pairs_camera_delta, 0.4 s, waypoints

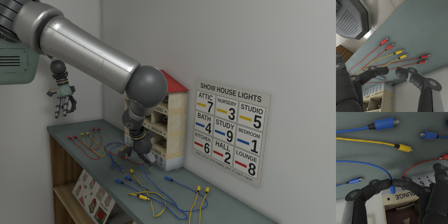R -84 196 1194, 16 75 64, -67 -40 63, 1, tips 0 -11 129, 23 88 139, 0 8 130, -23 89 140. L -495 3 1555, 22 96 19, 17 -23 96, 12, tips 0 16 129, 23 -101 130, 0 -14 130, -23 -102 129. Base. Camera 542, 4 -97 -25

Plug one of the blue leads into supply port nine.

R: position x=+5 y=+29 z=+23 rotation rx=-4.5 ry=+3.2 rz=+7.3 grip=-1 thumb thumb_x=+0 thumb_y=+3 thumb_z=-1 index index_x=+0 index_y=+0 index_z=+0 middle middle_x=+0 middle_y=-5 middle_z=-3 ring ring_x=+0 ring_y=+3 ring_z=-3 | L: position x=+0 y=+0 z=+0 thumb thumb_x=+0 thumb_y=+0 thumb_z=+0 index index_x=+0 index_y=-2 index_z=-1 middle middle_x=+0 middle_y=+0 middle_z=+0 ring ring_x=+0 ring_y=+0 ring_z=+0 | base forward=+0 left=+0 turn_left=+0.0
